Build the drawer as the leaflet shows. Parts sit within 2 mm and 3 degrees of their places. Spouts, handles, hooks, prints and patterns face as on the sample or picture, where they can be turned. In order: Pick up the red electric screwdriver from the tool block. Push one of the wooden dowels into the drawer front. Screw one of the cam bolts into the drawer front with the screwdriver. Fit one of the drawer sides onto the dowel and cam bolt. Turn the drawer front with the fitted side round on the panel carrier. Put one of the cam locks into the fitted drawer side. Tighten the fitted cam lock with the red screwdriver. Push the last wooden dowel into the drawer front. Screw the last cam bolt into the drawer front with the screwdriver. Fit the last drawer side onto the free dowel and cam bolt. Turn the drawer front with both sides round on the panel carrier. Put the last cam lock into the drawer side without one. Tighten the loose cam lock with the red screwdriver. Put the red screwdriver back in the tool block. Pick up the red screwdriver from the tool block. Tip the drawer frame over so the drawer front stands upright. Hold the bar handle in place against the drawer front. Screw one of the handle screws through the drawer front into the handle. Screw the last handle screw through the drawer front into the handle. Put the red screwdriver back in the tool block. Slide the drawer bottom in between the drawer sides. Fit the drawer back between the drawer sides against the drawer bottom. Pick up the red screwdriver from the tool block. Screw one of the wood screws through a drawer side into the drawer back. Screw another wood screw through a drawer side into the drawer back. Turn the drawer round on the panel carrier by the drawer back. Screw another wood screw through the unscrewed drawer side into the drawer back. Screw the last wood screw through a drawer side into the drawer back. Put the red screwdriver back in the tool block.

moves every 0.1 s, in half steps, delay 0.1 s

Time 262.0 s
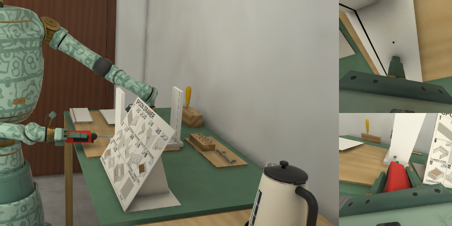C516 R421645636594511532533457416055e302621602 L486653657502600500517500598000e430582700

R510502503
R509502502
hold
hold
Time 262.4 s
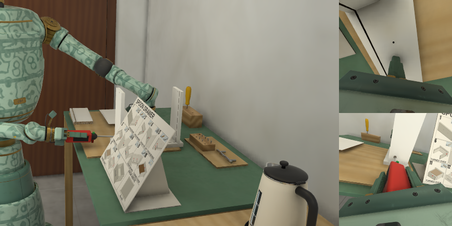C516 R421645637594512532533457416055e302621601 L486653657501600500517500598000e430582700

R492502494499500502500 L489530502
R474498488 L490526500500500503500
R457484480498498503500 L492522501
R452464477495494504500 L493518500
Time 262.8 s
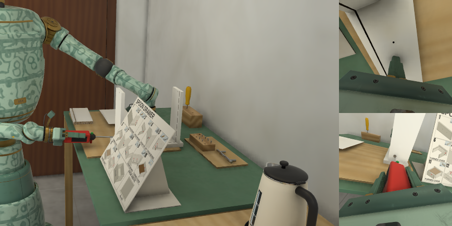C516 R418645635594513532534457416055e299621598 L486653657501600500517500598000e430582701

R466438475492488507500 L494514498500500500500
R481420476489484512500e569428322 L496510499
R485414474485480516500e583406340 L497504498
R485410474484478518500e577394368 L498498499
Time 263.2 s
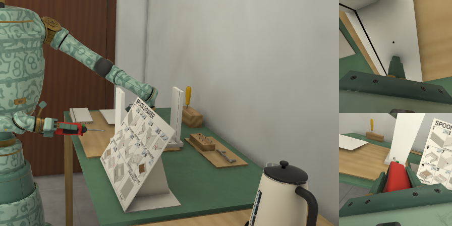C516 R410631630590522538544454423055e308607559 L486653657501600500517500598000e430582701

R485408474484480518500 L500486497500500500500
R485406474484480518500 L498468499
R484406475484480518500 L498450506498500499500
R484408475485480516500 L496440515496502499500
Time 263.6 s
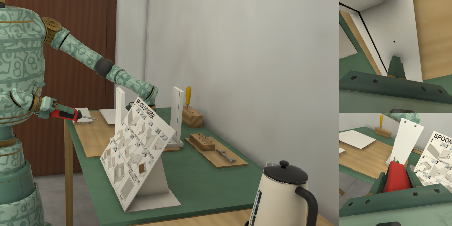C516 R407614625581537546559453434055e319588542 L486650657501600500517500598000e431581702

R487418478486482515500 L493448530492504501500
R489428482489486512500 L489460544489504502500
R492444487491490508500 L489474544489504502500
R494458491494492505500 L490482533492504501500
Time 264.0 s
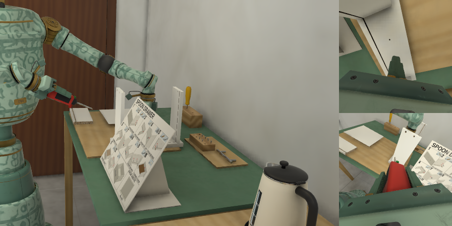C516 R403596619569551551572455448055e327556531 L485638664502600494520506598000e431579718

R496476495 L494492518
hold
R500498500500498500500
hold
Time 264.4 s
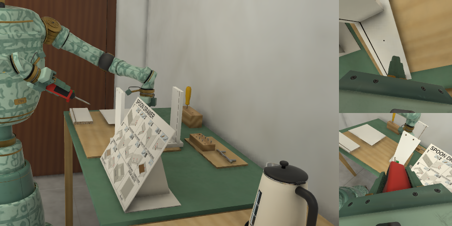C516 R403593618566554552575455451055e328551530 L484637667501600491521509597000e430578722

R499498502500500500500
hold
hold
hold
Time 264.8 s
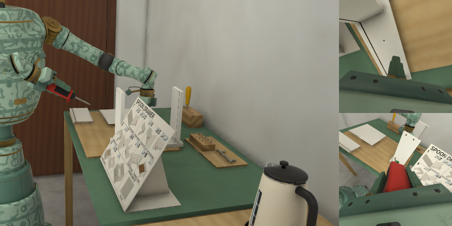C516 R403593619566554552575455452055e328550530 L484637667501600491521509597000e430578721

hold
R497498500
R494496501
R493496502
R496498502
hold
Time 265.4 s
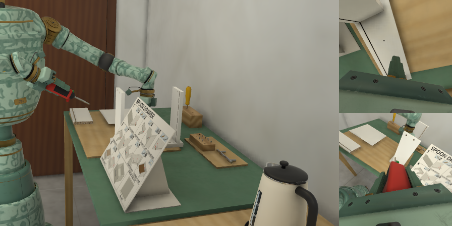C516 R402592619566554552575455452054e328550530 L484637667501600491521509597000e430578721

hold
hold
B501500503
B502500509
R500498500 B504501516
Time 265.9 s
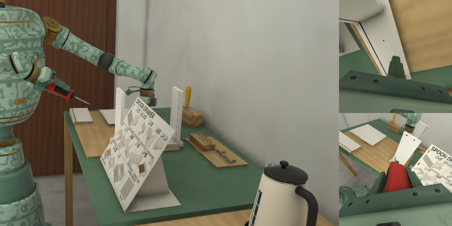C516 R403592619566554553576455452054e329550530 L484637669501600491520509598000e430578722

B506501522
B508501529
B510501535
B511502541
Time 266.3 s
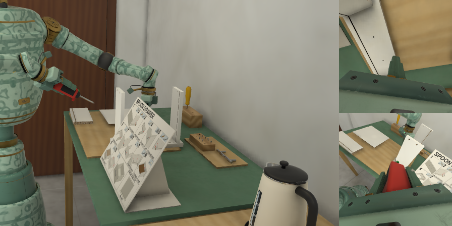C516 R409592625561554558579455459054e343550530 L486637681502600491512509599000e427578730

B513502548
B514503553
B516503558
B517503563
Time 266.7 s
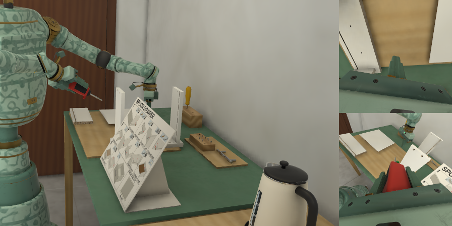C516 R418592635553554566584455470054e362550532 L486637701503600491499509600000e423578740

B518503569
B519504572
B520504575
B521504578
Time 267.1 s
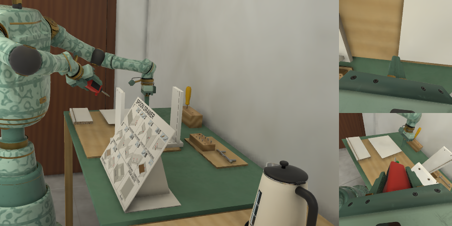C516 R429592656536554576589455490054e402550543 L480637736505600492475509597000e408578760

B522504581
B522504583
B522505585
B523505585
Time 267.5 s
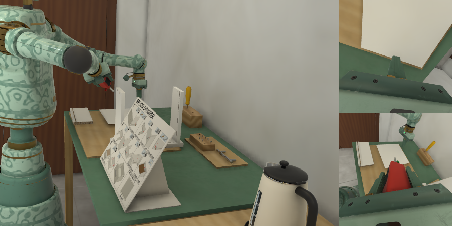C516 R436592677519554582589455510054e429550558 L468637765506600494455509589000e395578772

B523505586
B522504585
B522504584
B522504583
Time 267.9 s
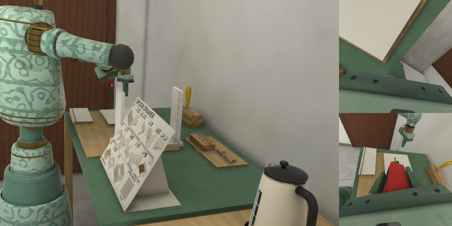C516 R437592703497554584583455532054e461550586 L446637797508600495434509575000e373578785

B522505582
B522504579
B521504575
B519504573
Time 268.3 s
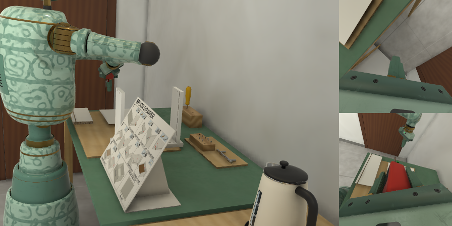C516 R431592729475554580572455553054e488550628 L415637822509600498416509554000e345578791

B518504569
B517503565
B516503560
B515502555
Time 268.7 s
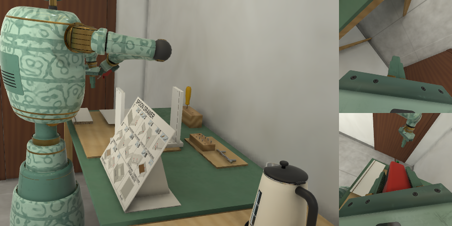C516 R423592745461554574561455565054e496550652 L391637834509600499408509539000e330578791

B514502550
B512502544
B510502537
B508501531
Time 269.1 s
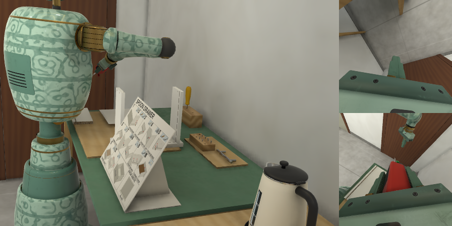C516 R415592758450554567550455574054e501550681 L369637841509600501403509524000e313578789

B506501525
B505501518
B503500511
hold
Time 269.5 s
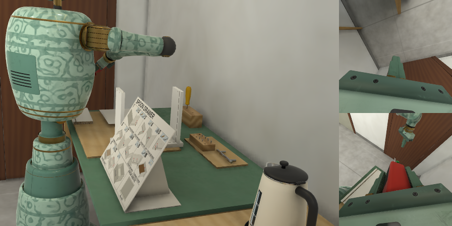C516 R411592762446554564546455576054e502550690 L360637842509600501402509518000e308578787

hold
hold
hold
hold
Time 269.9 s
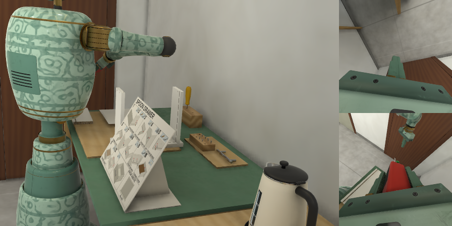C516 R411592762446554564546455576054e502550690 L360637842509600501402509518000e308578787

hold
R506498499500502500500
R512500504498508499500
R521504509497514497500
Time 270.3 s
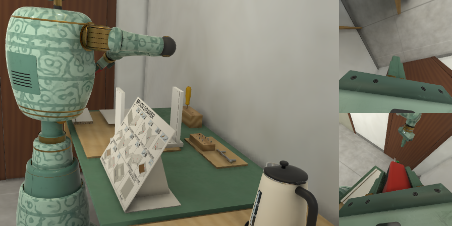C516 R412592762447554565547455576054e502550690 L360637842509600501402509518000e308578787

R531506512497520497500e501502496
R540506514497526497500e501500496
R549504516495530496500e503494497
R556506517494534495500e500490500
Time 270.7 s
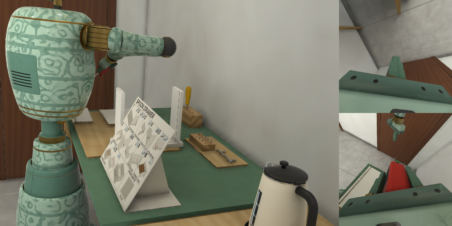C516 R420594766461558572560456567054e502551689 L360637842509600501402509518000e308578787

R565506519493542497500e499484504
R570506518493548497500e497478510
R577506516490552497500e496470515
R585504512488558498500e492460519
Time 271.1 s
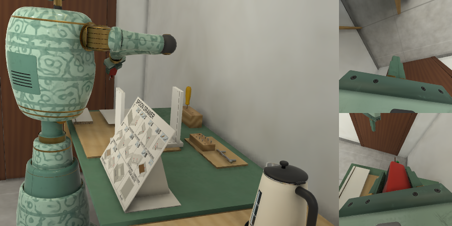C516 R433596770484562577576458550054e502548690 L360637842509600501402509518000e308578787

R593502508486566499500e486454527
R603498503484574500500e485444529
R608496497483582502500e479434532
R614492489483588505500e472432531
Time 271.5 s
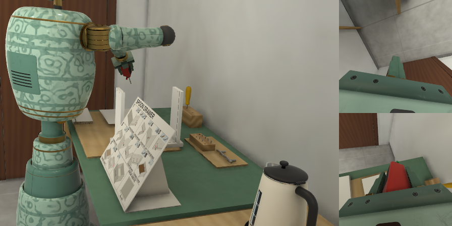C516 R454597771521570568592462511054e500539694 L360637842509600501402509518000e308578787

R612486482484592507500e474436526 Le500498500
R607486473486596512500e478448518
R603484465487600516500
R599474459491606518500
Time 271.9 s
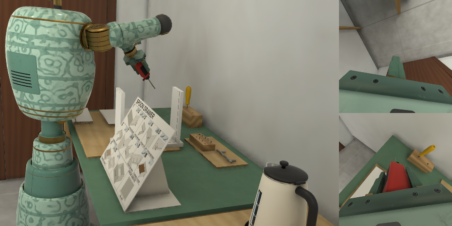C516 R480594766552581528578468446054e495524699 L360637842509600501402509518000e308578787

R594474450494612521500
R592468443498620524500e500482490
R590464436504630527500e513492474
R588458429511644527500e520492459
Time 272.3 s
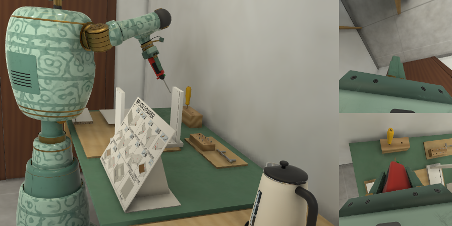C516 R498590756544589487524475406054e495520698 L360637842509600501402509518000e308578787

R578452429520644523500e527492444
R564454430522636518500e532500428
R553456437522624510500e530498421
R545460444522612505500e528502414
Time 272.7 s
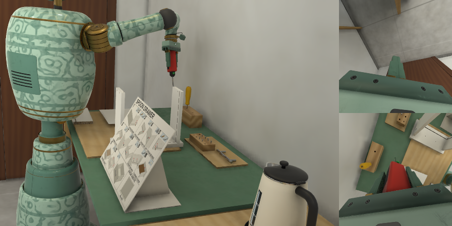C516 R515580740502597476426486434054e502519682 L360637842509600501402509518000e307578787

R537462450521598499500e523504414
R530464453518588497500e517504419
R525466456517582495500e511506422
R523470459513572493500e508510432
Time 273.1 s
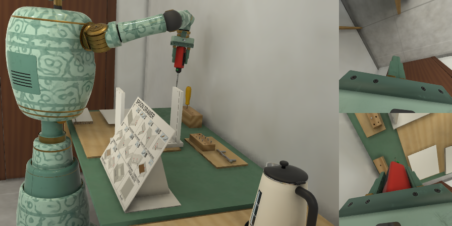C516 R522573730493600494400493494054e506521664 L360637842509600501402509518000e308578787

R522472464511564493500
R518476465509558492500
R514478470506550492500
R511480473505544494500e499508463
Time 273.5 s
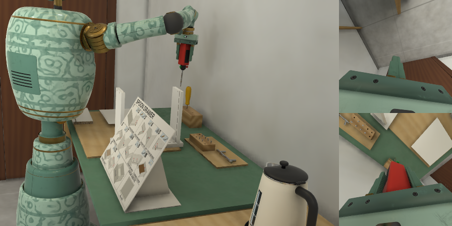C516 R526569723497600502406497533054e506521654 L360637842509600501402509518000e307578787

R510482478505536494500e500510472
R508484481502530494500e499506479
R505486484501524496500
R503490487503518497500
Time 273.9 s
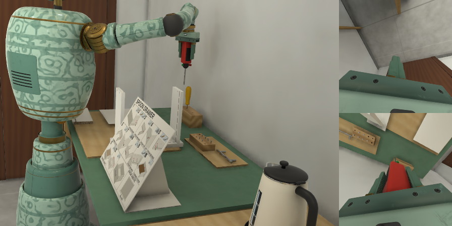C516 R528565719503600505417499556054e506523648 L360637842509600501402509518000e307578787

R502494491501512498500
R501494496
hold
hold
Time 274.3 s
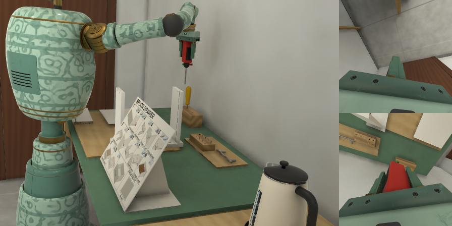C516 R528565717504600505421500562054e506523646 L360637842509600501402509518000e308578787

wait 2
E498500
E486498
E465496
E439492
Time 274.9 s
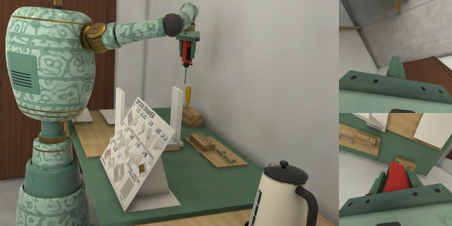C516 R528564717504600505421500562054e506523646 L360637842509600501402509518000e308578787

E411489
E386486
E364484
R498496499501502498500 E346482
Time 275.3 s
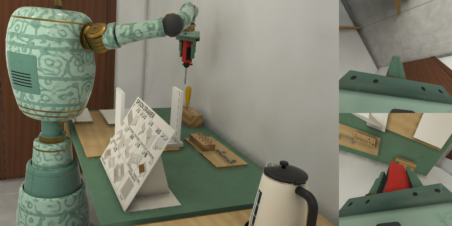C516 R528565717504600505421500562054e506523646 L360637842509600501402509518000e308578787

E333480
R500498498500500500500 E326479
R500498498 E323479
E327480
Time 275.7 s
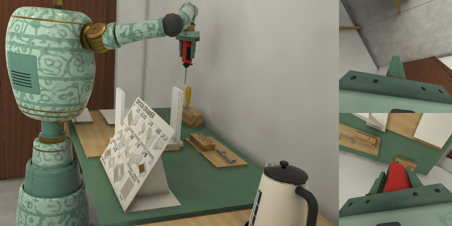C516 R528565717504600506422500562054e506523646 L360637842509600501402509518000e308578787

E335481
E350482
E369484
E391487
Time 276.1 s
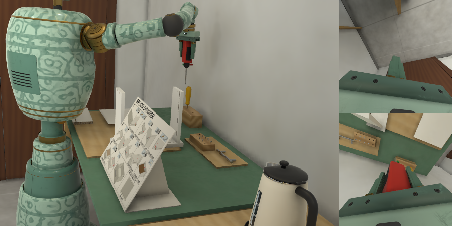C516 R528565717504600506422500562054e506523646 L360637842509600501402509518000e308578787

E417490
E446494
hold
hold
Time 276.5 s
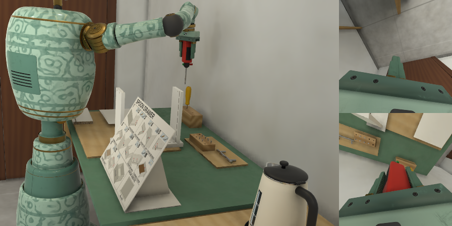C516 R528565717504600506422500562054e506523646 L360637842509600501402509518000e308578787

hold
hold
hold
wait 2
R507512512
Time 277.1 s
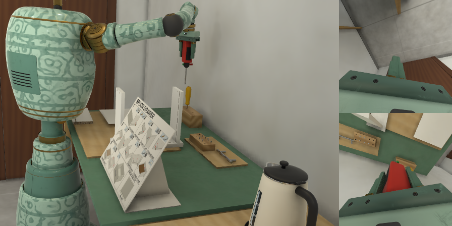C516 R528565717504600506422500562054e506523646 L360637842509600501402509518000e308578787

R517530527
R524546541
R530558551
R535568558
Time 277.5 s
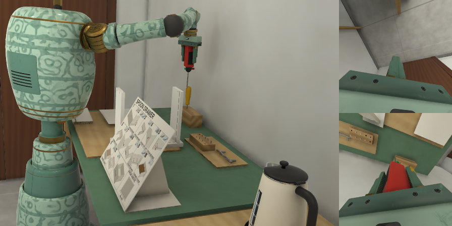C516 R532572724504600505422500562054e507524651 L360637842509600501402509518000e308578787

R539572564
R539574566
R537576564
R532570552
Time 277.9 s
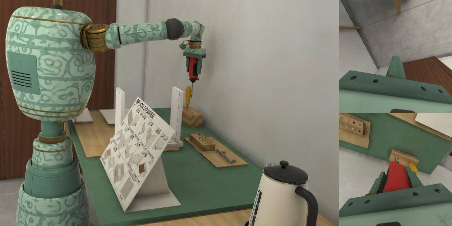C516 R541588738503600505422500562054e507529668 L360637842509600501402508518000e308578787

R524562539
R513550523
R506538508
R502518502500500498500
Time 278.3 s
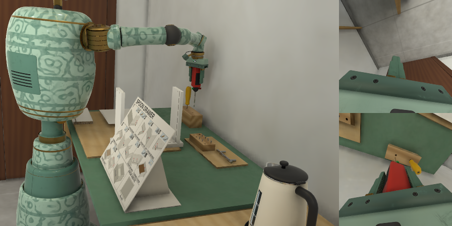C516 R545602745504600505422500562054e506537681 L360637842509600501402509518000e308578787

hold
R498496500
hold
hold
R494512502
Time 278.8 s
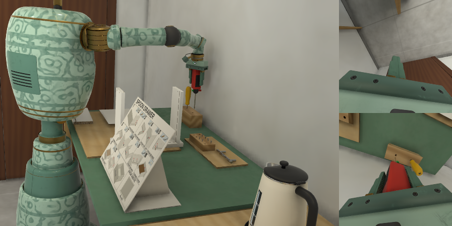C516 R545603745505600505422500562054e505538681 L360637842509600501402509518000e308578787

R490526504
R490530504e500508506
R496520500e500504504
R498508498e500500500
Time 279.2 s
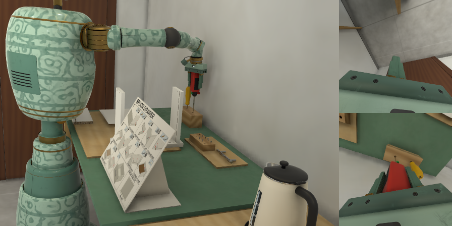C516 R544608746504600505422500562054e505539682 L360637842509600501402509518000e308578787

R500500498
hold
hold
hold
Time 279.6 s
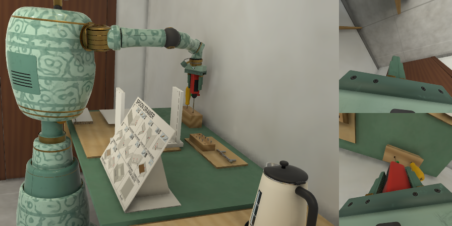C516 R544609746504600505422500562054e505540682 L360637842509600501402509518000e308578787

hold
hold
R498496498
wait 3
R500512500
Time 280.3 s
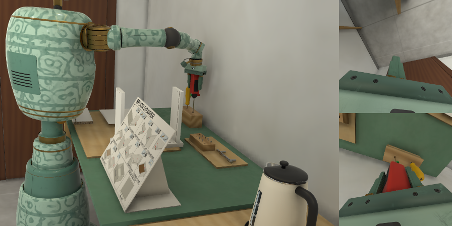C516 R544609746504600505422500562054e505540682 L360637842509600501402509518000e308578787

R500530500
R498544500
R500550500
R500540500
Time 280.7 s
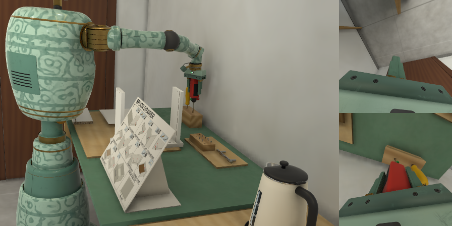C516 R544617746504600505422500562054e505543683 L360637842509600501402509518000e307578787

R498528500
R498514500
hold
hold
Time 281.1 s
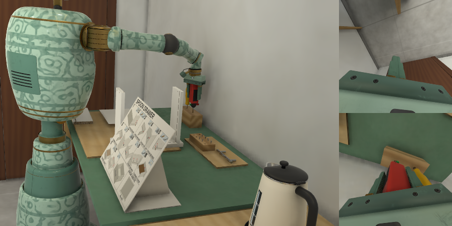C516 R544623746505600505422501562054e504547685 L360637842509600501402509518000e308578787

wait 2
R498498500
hold
R500500500
R500500500
R498502502
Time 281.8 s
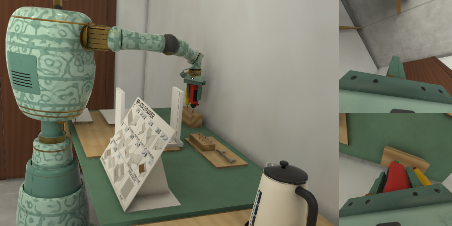C516 R544623746504600505422500562054e504547685 L360637842509600501402509518000e308578787

hold
R498500500
R500500500
R500502500
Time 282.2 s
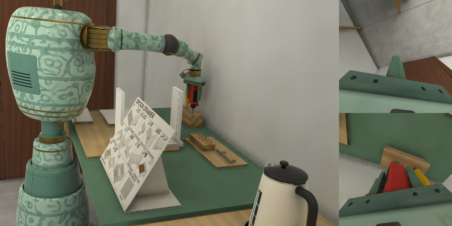C516 R544624746505600505422501562054e504548685 L360637842509600501402509518000e308578787

hold
R498500502
R498500502
R498502502
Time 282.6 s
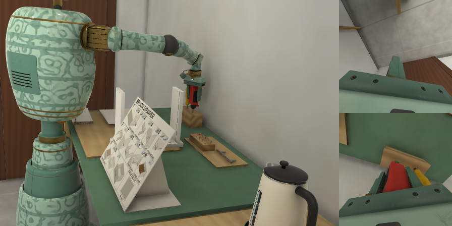C516 R544625746505600505422501562054e504548686 L360637842509600501402509518000e308578787

hold
R500498500
hold
hold
hold
